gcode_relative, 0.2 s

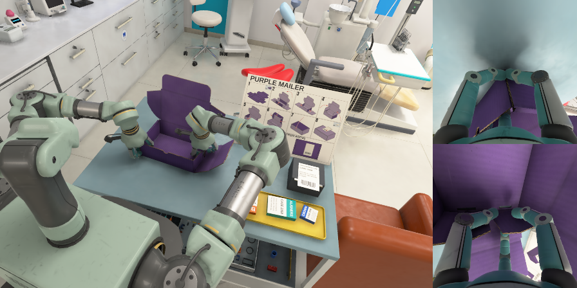R 603 -20 44, 37 6 -93, 88 -35 33, 28, tips 0 -22 147, 19 11 147, -19 11 147. L 496 206 20, 22 0 -98, 41 91 9, 3, tips 0 9 141, 4 -2 139, -13 -7 140. Base. Camera -110 -294 809, 69 21 -69, 37 -92 9

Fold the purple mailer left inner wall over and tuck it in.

T1 G91 G1 X0.2 Y0.2 Z-0.6 A-0.1 B0.2 C-0.3 S28.3
T2 G91 G1 X0.0 Y0.0 Z0.0 A0.0 B0.0 C0.0 S1.4
